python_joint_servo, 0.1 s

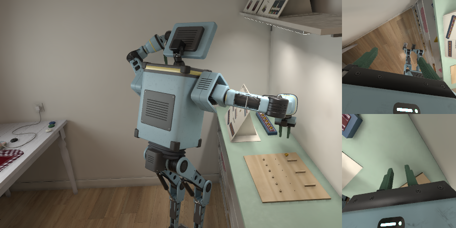R joints 60 84 -57 101 -98 75 7, 385 -521 872, 0 1 -100, 18 -98 -1, 31. L joints 148 62 -92 107 118 -115 51, 380 337 1249, 0 1 -100, 0 -100 -1, 110. Torso joints 462. Base. Camera -1110 -1058 1670, 66 65 -37, 67 -74 -10
right.servo_j([1.044, 1.466, -0.998, 1.769, -1.703, 1.304, 0.118])
right.gripper.move(0.031)
left.servo_j([2.588, 1.082, -1.602, 1.864, 2.065, -2.008, 0.887])
left.gripper.move(0.110)
torso.move(0.462)
base.move(0.000, 0.000, 0.000)

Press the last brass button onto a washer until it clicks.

right.servo_j([1.045, 1.464, -0.998, 1.770, -1.705, 1.309, 0.121])
left.servo_j([2.587, 1.084, -1.602, 1.864, 2.063, -2.007, 0.884])
base.move(-0.007, -0.003, -0.092)
